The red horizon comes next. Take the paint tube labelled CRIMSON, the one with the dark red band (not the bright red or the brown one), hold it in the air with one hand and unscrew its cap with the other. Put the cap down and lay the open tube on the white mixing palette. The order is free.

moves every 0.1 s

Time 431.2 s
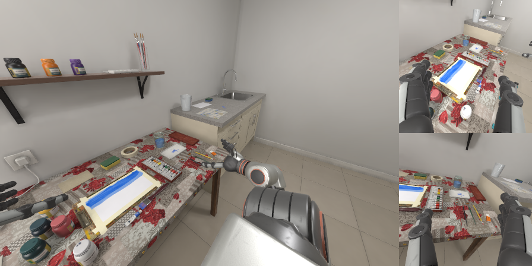C528 R517597378439518577570467563126t500425645i523574647m500574647r477574647e573646279 L396574302512537592599497488126t500576645i523426647m500426647r477426647e397626208 E446528

hold
B500498500
B500491500
B500482500
B500473500
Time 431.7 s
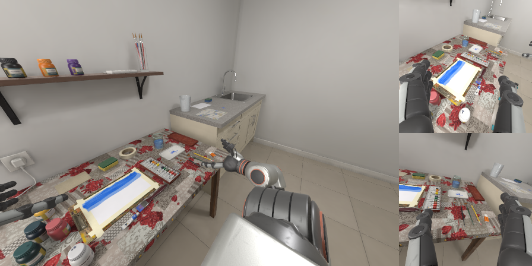C528 R517596378439518577570467563126t500425645i523574647m500574647r477574647e574646280 L396574303512537592599496488126t500576645i523426647m500426647r477426647e398627208 E447528

B500465500
B500457500
B500451499
B500445499
B500440500
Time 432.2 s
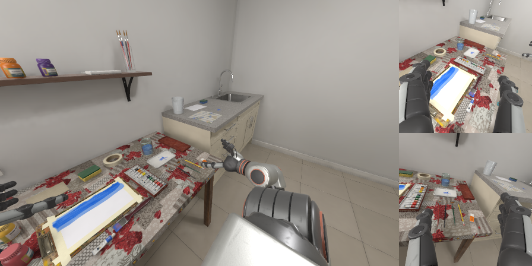C528 R517596378439518577570467563126t500425645i523574647m500574647r477574647e571646277 L396574302512537592599497488126t500576645i523426647m500426647r477426647e395626205 E447528

B500436500
B500434499
B500432499
B500432500
B500433500
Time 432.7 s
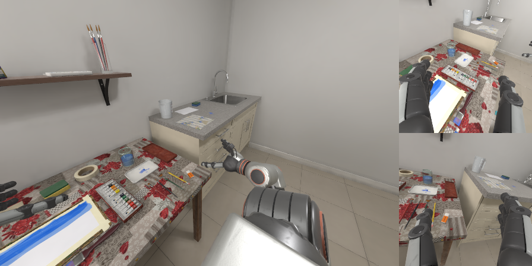C528 R517597378439518577570467563126t500425645i523574647m500574647r477574647e571646276 L396574302512537592599497488126t500576645i523426647m500426647r477426647e395626204 E446528

B500435499
B500437499
B500441500
B500447500
B500453500
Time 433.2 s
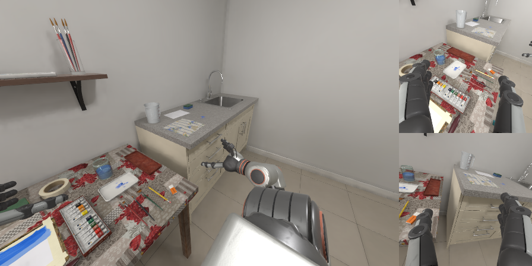C528 R517597378439518577570467563126t500425645i523574647m500574647r477574647e573646279 L396574302512538592599497488126t500576645i523426647m500426647r477426647e397626207 E446528

B500460500
B500468500
B500476499
B500484500
hold
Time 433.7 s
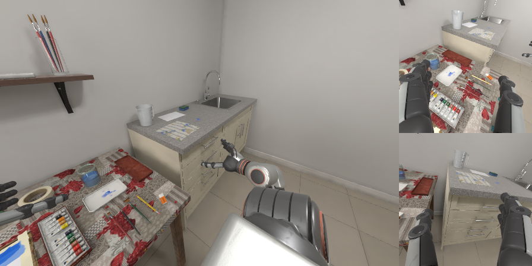C528 R517597378439518577570467563126t500425645i523574647m500574647r477574647e573646279 L396574302512538592599497488126t500576645i523426647m500426647r477426647e396626207 E446528

hold
hold
hold
hold
hold
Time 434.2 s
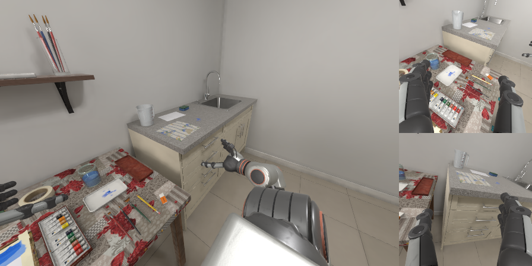C528 R517597378439518577570467563126t500425645i523574647m500574647r477574647e573646279 L396574302512537592599497488126t500576645i523426647m500426647r477426647e397626207 E446528

hold
hold
E505501
E524507
E555515
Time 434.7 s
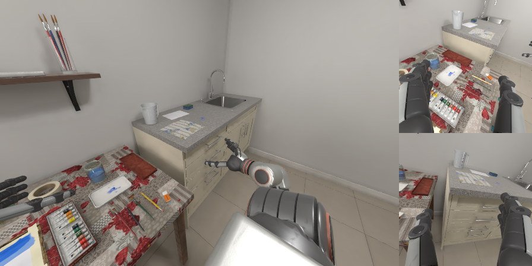C528 R521596378441518579572467561126t500425645i523574647m500574647r477574647e575646277 L398573305515537592599497485126t500576645i523426647m500426647r477426647e397626211 E448528

E589524
E617531
E632535
E631535
E616531
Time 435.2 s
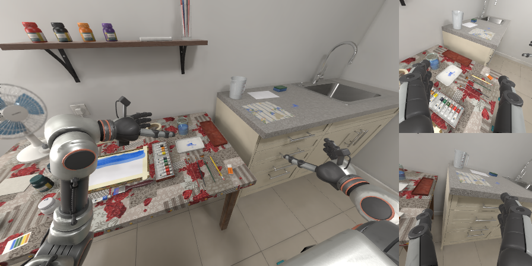C538 R610592333502518598594467504126t500425645i523574647m500574647r477574647e590641221 L469569352568537563569497428126t500576645i523426647m500426647r477426647e409622278 E486538

E587524
E552514
hold
hold
hold
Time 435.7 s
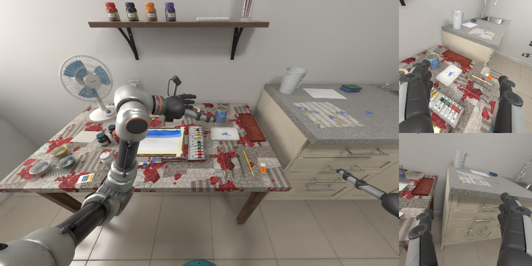C542 R632591304526518595593467481126t500425645i523574647m500574647r477574647e586640200 L499568356581537545550497413126t500576645i523426647m500426647r477426647e424621299 E500542

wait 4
Li500495498r500495498
Li500485492r500485492
Li500483491r500483491
Li500477486r500477486
hold
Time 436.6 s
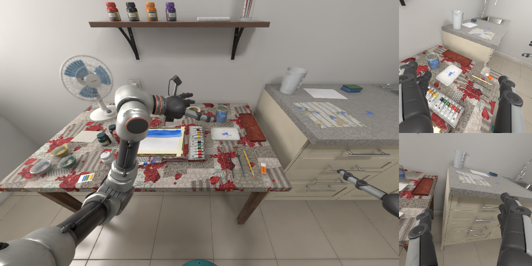C542 R632591303526518595592467481126t500425645i523574647m500574647r477574647e586640199 L500568356581537545549497413126t500576645i523405635m500426647r477405635e424621299 E500542

Li500489491r500489491
hold
Li500497497r500497497
Li500498498r500498498
Ri500506498r500506498
Ri500516492r500516492
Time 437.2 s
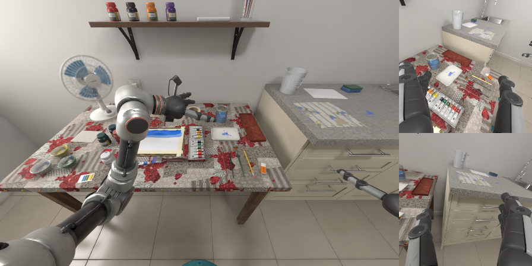C542 R632591303526518595592467481126t500425645i523576646m500574647r477576646e586640199 L500568356581537545549497413126t500576645i523402633m500426647r477402633e424621299 E500542

Ri500517491r500517491
Ri500523485r500523485 Li500498498r500498498
Ri500517488r500517488
hold
Li500497498r500497498
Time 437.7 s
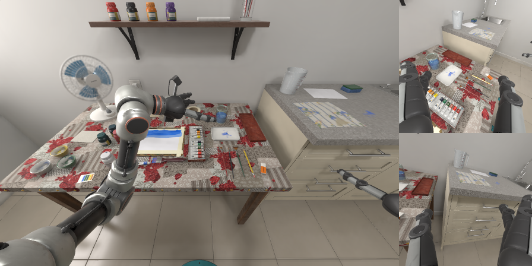C542 R632591303526518595592467481126t500424645i523602630m500574647r477602630e586640199 L500568356581537545549497413126t500576645i523404635m500426647r477404635e424621299 E500542

hold
R499500502500499500500t500503500m500497500 Lt500497500i500494494m500504500r500494494
R493501511501497502500t500509500m500491500 Lt500491500m500509500
R487503521502493504500t500512500m500488500 Lt500488500m500512500
R479503532503490506500t500511500m500489500 Lt500489500m500511500
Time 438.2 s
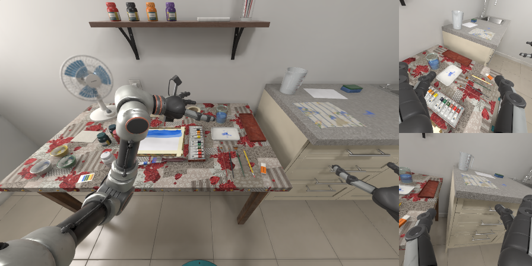C542 R628592310518517597595471488113t500433645i523602630m500564647r477602630e587641202 L500568356581537545549497413112t500566646i523398629m500436647r477398629e424621299 E500542

R473503538503487507500t500509499m500489499 Lt500491500m500511500
R469501540503486506500t500507500m500489500e508506530 Lt500493500i500499500m500511500r500499500
R466499539503486506500t500506500m500489500e507506533 L499499502502500500500t500494500m500511500
R464498537502485505500t500506500m500488500e508504532 L496495510509499501500t500494499m500511500
R462497536502485504500t500507500m500489500 L493490520517498503500t500493499m500511500
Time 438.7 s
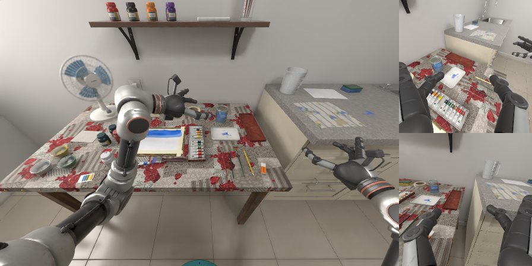C542 R609591331490513599598482512087t500443646i523602630m500547647r477602630e592644219 L498566359580534549550506414087t500557645i523397629m500452647r477397629e423620299 E500542

R461496534501485504500t500508500m500489500 L488484528526496506500t500493499m500511500
R459496532501485503500t500509500m500488500 L484480533533494508500t500492500m500512500
R457495530501485502500t500509500m500488500e504500533 L482478532536493511500t500491500m500512500
R457494528501486501500t500509500m500488500e502499535 L481476529537493513500t500491500m500512500
R456493525500486500500t500509500m500488500e502498534 L480476526537492516500t500491500m500512500
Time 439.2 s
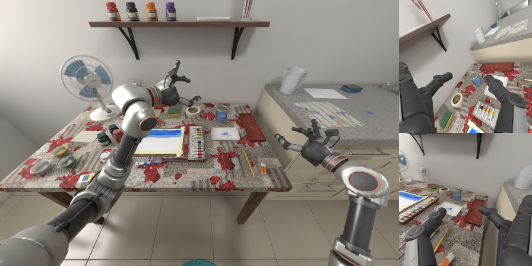C542 R585589348463510593591485538060t500454646i523602630m500531647r477602630e594644237 L489554376569511572550564442060t500546645i523397629m500468647r477397629e415618300 E500542

R455493522500485500500t500509500m500495500e502496534 L479475523537491518500t500491500m500505500
R454494520500485499500t500509500m500494500e501495532 L480475519536490519500t500490500m500506500
R455495518500486498500t500511500m500497500e499494532 L481475515536489521500t500489500
R455496516499486497500t500512500e498494532 L483475511536488523500t500488500
R455497513499486497500t500512499e497493531 L485476507536488524500t500488500
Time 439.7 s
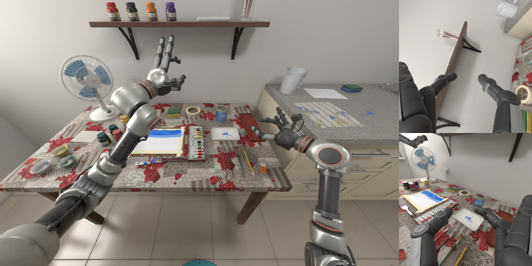C542 R559586358440513579577483561039t500467646i523602630m500524647r477602630e594641255 L478539385555482582519598509039t500532645i523397629m500476647r477397629e405613300 E500542

R456498511499487496500t500508498i500499501m500488497r500499501e496492529 L487477503536487526500t500493498i500501501m500512496r500501501
R456499509499487495500t500503499i500500499m500500499r500500499e495492528 L490478499536487527500t500498500i500501500m500501500r500501500
R457500507498488494500t500504499m500496499e494491527 L493480496535486528500t500497499m500503499
R459503505498488494500t500502500i500501499m500506501r500501499e494491526 L496482494535485529500t500498501i500499499m500494502r500499499
R461505503498488493500i500504496m500504501r500504496e494491524 L500485491535486529500i500496496m500496501r500496496
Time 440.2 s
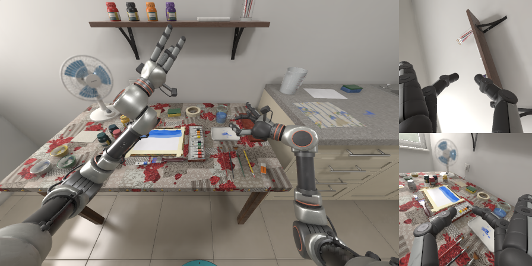C542 R535587362425522562559478578029t500474644i523599632m500521646r477599632e591636270 L474527383551456574460565565030t500526645i523401632m500479646r477401632e398610300 E500542

R463506502498489492500i500504496r500504496e493491523 L503488489534486529500t500499500i500496496r500496496
R464508501498490492500e493490521 L506492487534485530500
R466510500498490491500i500504496r500504496e493491520 L509496486535485531500i500496497r500496497
R470512500498490491500i500504496r500504496 L512500485535486531500
R473514499498491490500i500504496r500504496 L515505484535486530500
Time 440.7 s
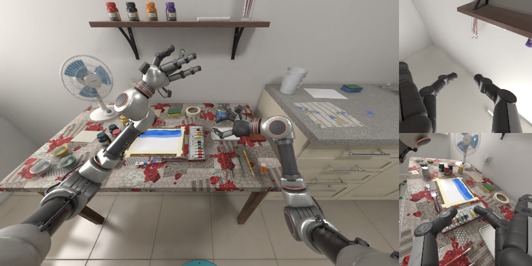C542 R516593362420537546538473588031t500475644i523600632m500524646r477600632e587631282 L479525375562445556425482564031t500526645i523398629m500476647r477398629e397610299 E500542

R475516498498492489500 L516510484536487530500i500499499r500499499
R478518498497492489500 L518516485536488531500
R482519499497493489500e494492513 L518521485536489531500
R485520499498494489500e494493511 L518526486536491531500
R488522499498494488500e497492510 L518532487536492531500
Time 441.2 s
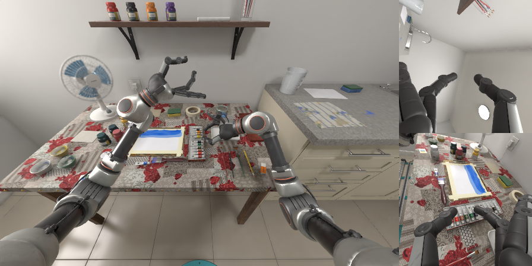C542 R505604361424556533520471594031t500475644i523599632m500524646r477599632e585627289 L490536367582456537450414510032t500526645i523397629m500476647r477397629e405617296 E500542

R492523499497494487500e499491511 L517537487536494531500e496502496
R496525500497495487500e501492510 L514543489536496531500e491499497
R500525502498496487500e502492508 L510547491536498531500
R504525502498497486500e503492507 L507551493536500531500
R507524503498498487500e503493507 L504556494535502531500
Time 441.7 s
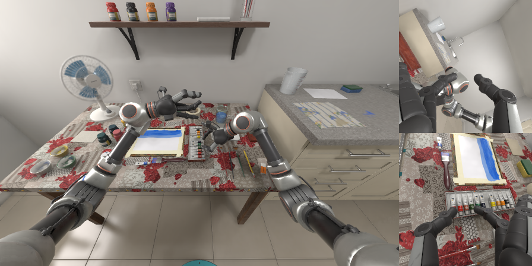C542 R505618361438575525505472596031t500475644i523599632m500524646r477599632e585622294 L496563361597490522504416445032t500526645i523397629m500476647r477397629e401618294 E500542

R508521503498499489500 L498559495533505531500
R508517503498499491500 L493561496532508531500
R508512503499499493500 L487562497531510531500
R506508502500500495500 L481563497529512531500
R503505501500500497500 L474563497526515531500
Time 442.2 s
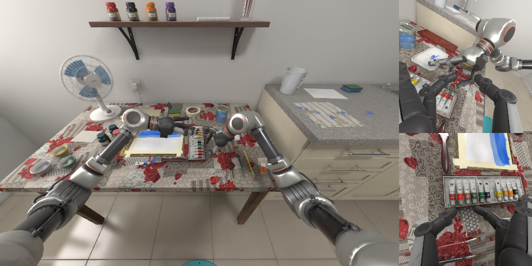C542 R509626362449583523500474596031t500475644i523599632m500524646r477599632e587620296 L490599359592537512524472407032t500526645i523397629m500476647r477397629e391613292 E500542

R502502500 L470561498523516530500
R501501500500500499500 L470551498518515526500
L474539498513513521500
L480528498509510515500
L485519499505507510500
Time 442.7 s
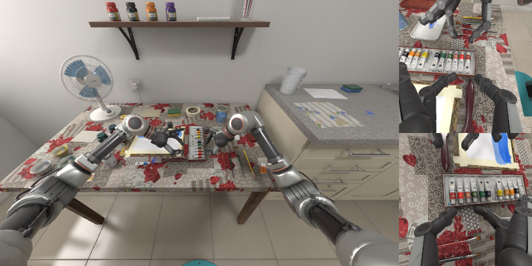C542 R510626362450584522499474597031t500475644i523599632m500524646r477599632e588619296 L475623357574567507504505400032t500526645i523397629m500476647r477397629e382607292 E500542

L491511500503505506500
L495506500502503504500
hold
hold
hold
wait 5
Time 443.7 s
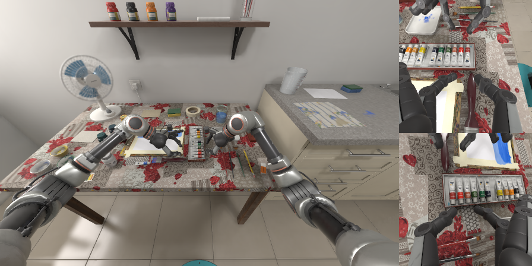C542 R510626362450584522499474597031t500475644i523599632m500524646r477599632e588619296 L473625357571571505500507400032t500526645i523397629m500476647r477397629e382606292 E500542

R493504502
R487508503499499500500
R489512502
R494514501e494507495
R498512500
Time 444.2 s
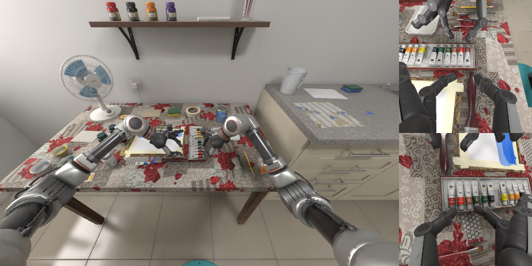C542 R506630363450584521498475597031t500475644i523599632m500524646r477599632e584621296 L473625357571571505500507400032t500526645i523397629m500476647r477397629e382606292 E500542

R499507500
R500504500
R500502500
hold
R500501500t500499501
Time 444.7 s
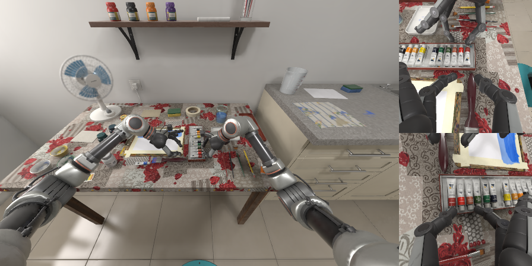C542 R505633363450584521499475597031t500475644i523599632m500524646r477599632e584622295 L473625357571571505500507400032t500526645i523397629m500476647r477397629e382606292 E500542

hold
hold
hold
R499501500
R498501500
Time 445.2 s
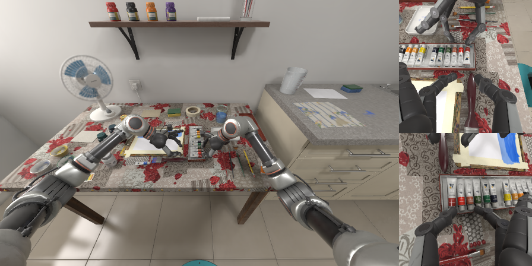C542 R505633363450584521499475597031t500475645i523599632m500524646r477599632e584622295 L473625357571571505500507400032t500526645i523397629m500476647r477397629e382606292 E500542

R496501500
R494501500
R491501500
R489501500
R489501500
